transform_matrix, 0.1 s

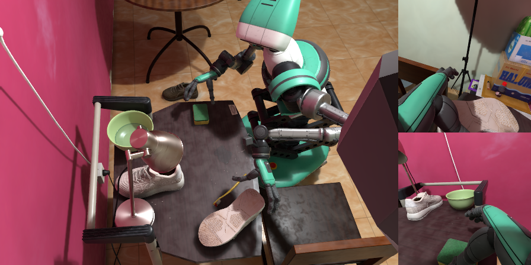R 479 68 781, 21 72 -66, 96 -3 28, 96, tips 15 -12 123, 21 106 124, 4 106 125, -13 107 122, -28 104 102. L 377 576 842, 56 42 -71, 55 -83 -6, 96, tips 15 36 106, 21 -130 107, 4 -130 109, -13 -130 104, -30 -123 86. Camera 616 1065 1910, -8 -59 -81, -99 13 1
right matrix: -0.182 0.960 0.214 0.479 0.697 -0.028 0.717 0.068 0.694 0.280 -0.663 0.781; gripper: 0.096; thumb: 0.015 -0.012 0.123; index: 0.021 0.106 0.124; middle: 0.004 0.106 0.125; ring: -0.013 0.107 0.122; little: -0.028 0.104 0.102
left matrix: 0.615 0.550 0.564 0.377 0.359 -0.833 0.421 0.576 0.702 -0.057 -0.710 0.842; gripper: 0.096; thumb: 0.015 0.036 0.106; index: 0.021 -0.130 0.107; middle: 0.004 -0.130 0.109; ring: -0.013 -0.130 0.104; little: -0.030 -0.123 0.086

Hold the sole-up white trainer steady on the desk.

right matrix: -0.184 0.960 0.210 0.479 0.695 -0.024 0.719 0.068 0.695 0.279 -0.662 0.781
left matrix: 0.617 0.549 0.563 0.377 0.360 -0.834 0.419 0.576 0.700 -0.056 -0.712 0.843; thumb: 0.015 0.036 0.107; index: 0.021 -0.129 0.108; middle: 0.004 -0.130 0.108; little: -0.031 -0.125 0.083
